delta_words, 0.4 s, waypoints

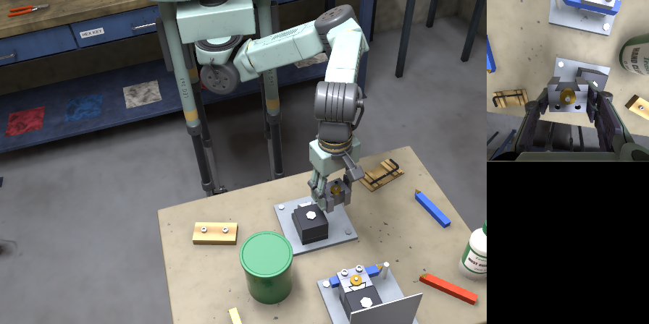R 107 779 630, 1 100 -1, -91 1 -41, 56. Base. Camera 903, -8 72 68, 99 11 0

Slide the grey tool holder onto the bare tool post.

R left 61 down 9 away 36 tipaway 1 cw 11 tipleft 1 close 10 B500500500
